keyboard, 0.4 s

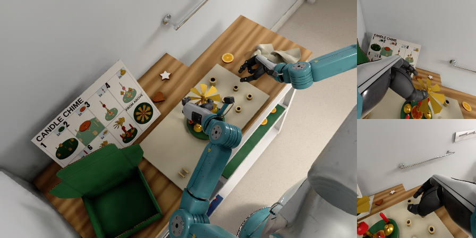R 118 984 678, -77 64 -5, -7 -1 100, 12, tips 16 28 124, 15 66 126, 6 43 74. L -42 914 540, 14 61 78, 99 0 -17, 35, tips 15 -12 124, 15 -82 126, 6 -44 74. Base. Camera 2027, -11 88 46, 99 12 0

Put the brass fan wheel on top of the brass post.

R> x1 L> a25 r41 s46
